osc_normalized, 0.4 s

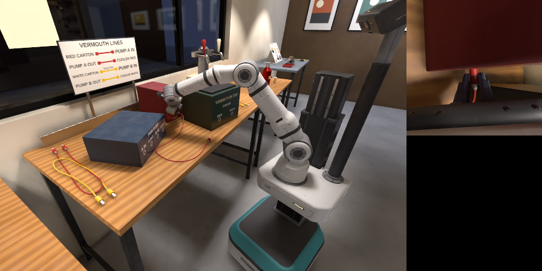R 278 -640 57, -46 -53 -72, -74 -23 64, 14. Base. Camera 866 285 507, -57 -66 -49, -76 65 0

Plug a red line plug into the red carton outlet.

[-0.006, 0.005, -0.002, 0.000, 0.000, 0.000, 0.45, 0.000, 0.000, 0.000]
